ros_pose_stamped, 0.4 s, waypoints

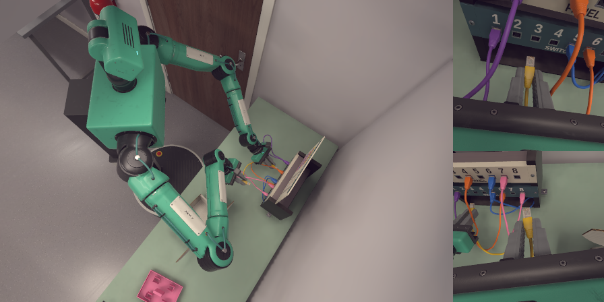R 471 -246 245, 63 -30 -71, -44 -90 -1, 12. L 652 -133 95, 65 -53 -55, -62 -78 2, 13. Base. Camera 327 -529 1396, 6 35 -93, 100 -7 4
right_pose: {position: {x: 0.4706, y: -0.2463, z: 0.2445}, orientation: {x: 0.901, y: -0.211, z: 0.371, w: 0.081}}
right_gripper: {position: 0.0124}
left_pose: {position: {x: 0.6516, y: -0.1326, z: 0.0950}, orientation: {x: 0.833, y: -0.288, z: 0.444, w: 0.163}}
left_gripper: {position: 0.0126}
base: {forward: 0.0000, left: 0.0000, turn_left: 0.000}

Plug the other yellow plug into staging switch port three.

right_pose: {position: {x: 0.4697, y: -0.2464, z: 0.2435}, orientation: {x: 0.901, y: -0.211, z: 0.371, w: 0.081}}
right_gripper: {position: 0.0004}
left_pose: {position: {x: 0.6538, y: -0.1338, z: 0.0954}, orientation: {x: 0.828, y: -0.298, z: 0.445, w: 0.167}}
left_gripper: {position: 0.0000}
base: {forward: 0.0001, left: 0.0000, turn_left: 0.000}
